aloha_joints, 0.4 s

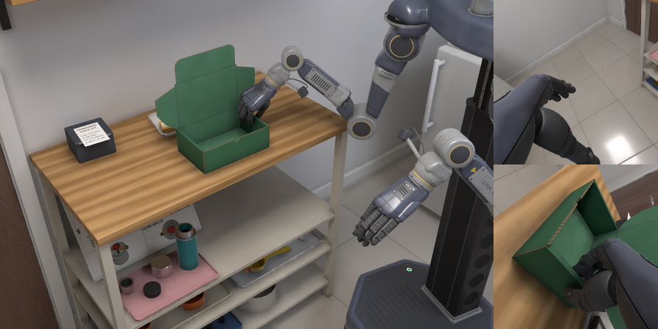R joints 45 21 -9 107 20 -89 -50, 455 -426 60, 8 -33 -94, 97 25 0, 5, tips 15 34 125, 21 54 126, 4 55 125, -12 54 121, -28 52 109. L joints 65 38 -60 128 36 -98 36, 429 221 136, 7 -22 -97, -99 -15 -3, 96, tips 15 12 123, 21 -106 124, 4 -106 125, -13 -107 122, -28 -104 102. Torso joints 577. Base. Camera 1066 1001 994, -31 -75 -58, -92 40 -2
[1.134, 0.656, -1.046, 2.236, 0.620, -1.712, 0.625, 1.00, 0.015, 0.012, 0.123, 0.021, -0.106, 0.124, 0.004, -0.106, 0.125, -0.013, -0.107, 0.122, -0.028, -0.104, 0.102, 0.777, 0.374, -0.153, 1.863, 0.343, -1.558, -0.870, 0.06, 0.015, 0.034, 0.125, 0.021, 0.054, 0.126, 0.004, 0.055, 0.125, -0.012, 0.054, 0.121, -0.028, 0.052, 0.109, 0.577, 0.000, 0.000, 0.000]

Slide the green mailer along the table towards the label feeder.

[1.134, 0.657, -1.046, 2.236, 0.620, -1.712, 0.625, 1.00, 0.015, 0.012, 0.123, 0.021, -0.106, 0.124, 0.004, -0.106, 0.125, -0.013, -0.107, 0.122, -0.028, -0.104, 0.102, 0.689, 0.469, -0.188, 1.724, 0.306, -1.488, -0.790, 0.00, 0.016, 0.047, 0.121, 0.020, 0.048, 0.123, 0.004, 0.052, 0.124, -0.012, 0.053, 0.121, -0.028, 0.052, 0.109, 0.577, 0.000, 0.000, 0.000]
